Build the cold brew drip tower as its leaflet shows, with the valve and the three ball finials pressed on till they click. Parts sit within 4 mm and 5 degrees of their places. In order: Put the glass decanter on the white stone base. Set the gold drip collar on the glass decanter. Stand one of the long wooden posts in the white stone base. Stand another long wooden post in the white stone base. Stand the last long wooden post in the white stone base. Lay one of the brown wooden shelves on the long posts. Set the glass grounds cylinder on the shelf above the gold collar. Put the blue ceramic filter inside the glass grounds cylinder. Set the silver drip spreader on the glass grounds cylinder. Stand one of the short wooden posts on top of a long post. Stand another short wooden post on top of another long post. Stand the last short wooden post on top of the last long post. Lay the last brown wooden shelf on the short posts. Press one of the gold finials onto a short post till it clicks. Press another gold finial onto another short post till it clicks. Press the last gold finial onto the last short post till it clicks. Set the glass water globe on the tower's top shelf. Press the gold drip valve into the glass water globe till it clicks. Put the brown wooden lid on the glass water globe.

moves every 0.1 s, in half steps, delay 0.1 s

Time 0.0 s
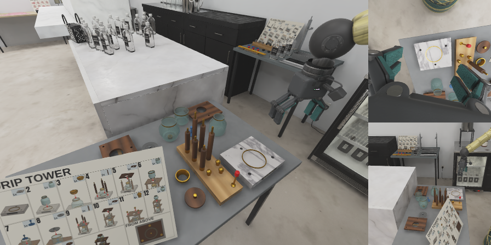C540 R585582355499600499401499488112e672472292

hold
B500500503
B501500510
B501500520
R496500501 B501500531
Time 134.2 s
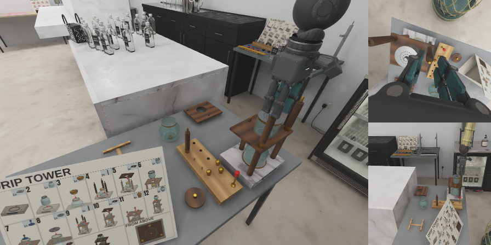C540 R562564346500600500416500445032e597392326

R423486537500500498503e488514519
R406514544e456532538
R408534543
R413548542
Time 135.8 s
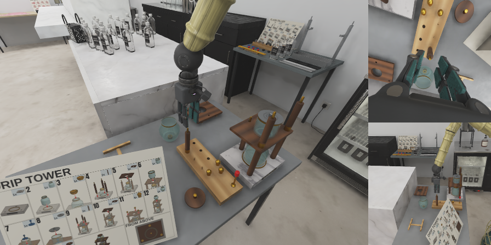C540 R502601376501600499416500445035e554438352

hold
hold
hold
R500512502
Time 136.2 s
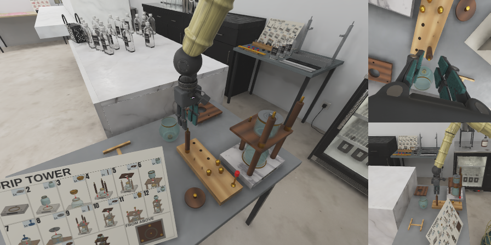C540 R502602376500600500416500445035e554439352

R500528502
R500550502
R500566500
R500566500
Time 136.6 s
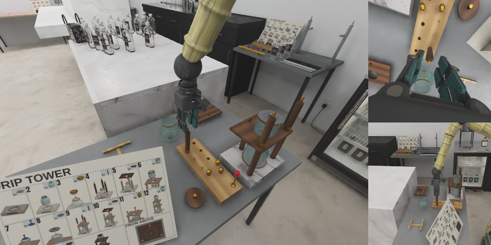C540 R502608376501600500416500445035e551444353

R500556498
R500540498
R500524498e493522506
R500510498e501510506
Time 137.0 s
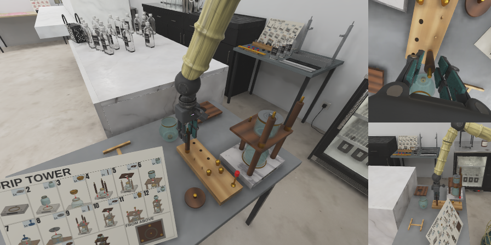C540 R502621376501600499416500445035e546454355

hold
hold
R501498498500500502465
hold
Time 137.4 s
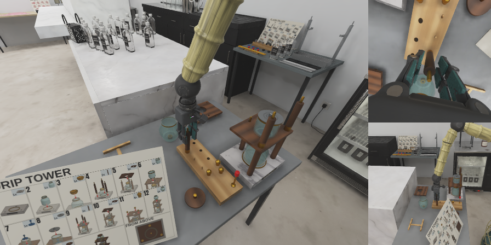C540 R502622376500600500416500445035e546455355

R500500500
hold
hold
hold
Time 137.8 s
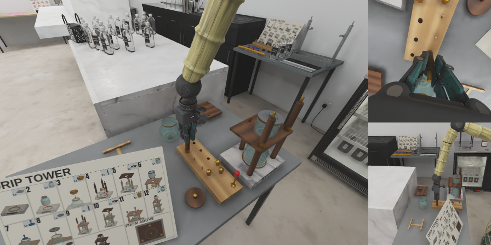C540 R502622376500600500416500445018e546455356

R500486500
R500470500
R502450500
R508432500
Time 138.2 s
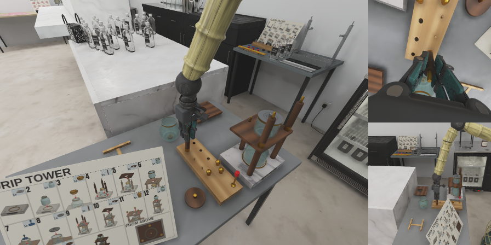C540 R502619376500600500416499445018e548452355

R527420502500500498500
R548414503
R561416506
R567418506
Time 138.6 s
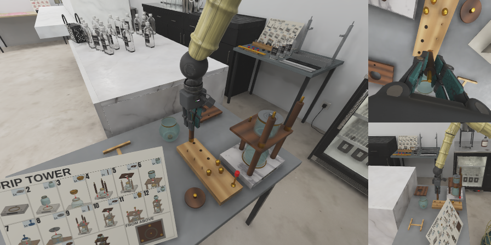C540 R508603377500600500416500445018e556438353

R572422507e579430495
R574424507e581434493
R576426506e582436490
R580428507e585440487
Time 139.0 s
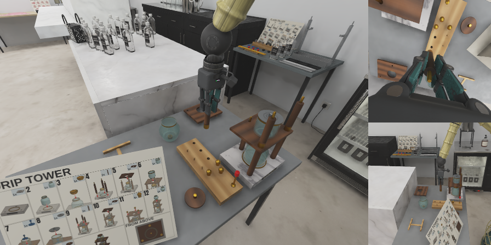C540 R525583378499600500417499445018e578418351

R584432508e589444484
R587438510501502498500e589450484
R593452510
R597468509
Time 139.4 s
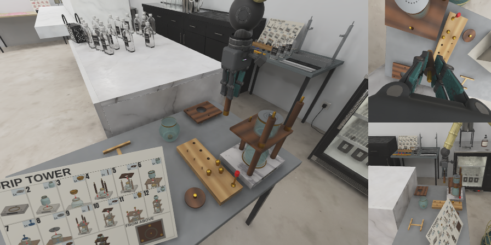C540 R541571380499600500416499445018e594409348

R588494507
R569516506
R540528505
R515526503
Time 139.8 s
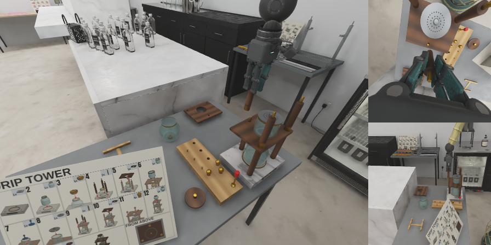C540 R559569381499600500416499445018e607405348

R502514500
R500504498
hold
hold
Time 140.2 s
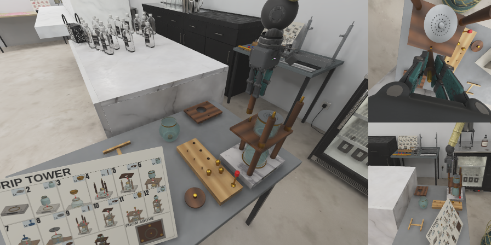C540 R561573381500600500416500446018e605407349

hold
R501500498
R502502493
R504502491
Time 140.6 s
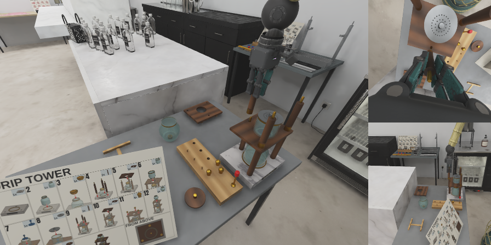C540 R562573381500600500416500446018e605407349

R504502491
R504504491
R504504491
R504506493
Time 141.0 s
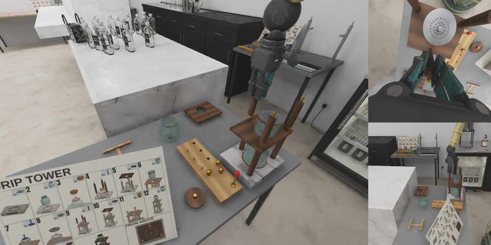C540 R563574379500600500416500446018e604407349

R502508493
R501508496
R500510498
R500510500
